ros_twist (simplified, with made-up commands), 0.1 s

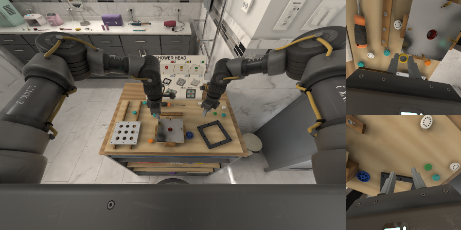R 549 -208 83, 0 0 -100, 70 -71 0, 42. L 508 83 115, 1 0 -100, -100 1 -1, 25. Base. Head 0 54. Camera 123 -1 648, 58 0 -81, 0 -100 0

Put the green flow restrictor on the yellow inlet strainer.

right_twist: {linear: {x: 0.093, y: -0.185, z: -0.046}, angular: {x: 0.00, y: 0.00, z: 0.00}}
right_gripper: {position: 0.042}
left_twist: {linear: {x: -0.151, y: -0.158, z: -0.007}, angular: {x: 0.00, y: 0.00, z: 0.00}}
left_gripper: {position: 0.020}
cmd_vel: {linear: {x: 0.000, y: 0.000}, angular: {z: 0.00}}
head: {pan: 0.00, tilt: 0.00}
